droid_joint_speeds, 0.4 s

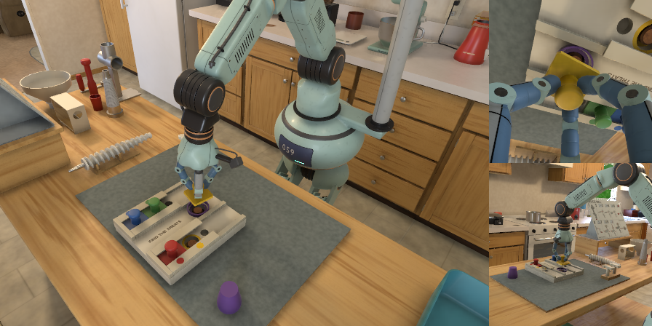R joints -7 30 88 -8 54 20, 536 42 106, 2 -9 -100, 99 -15 3, 20, tips 0 -20 146, 15 8 146, -15 8 146. Torso joints 269. Base. Camera 894 508 626, -59 -53 -61, -68 73 3

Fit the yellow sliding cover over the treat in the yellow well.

[-0.29, 0.08, -0.01, -0.12, -0.02, 0.05, 0.97, 0.000, 0.000, 0.000, 0.000, 0.000, 0.000, 0.000, 0.000, 0.000, 0.000, 0.000, 0.000, 0.000]
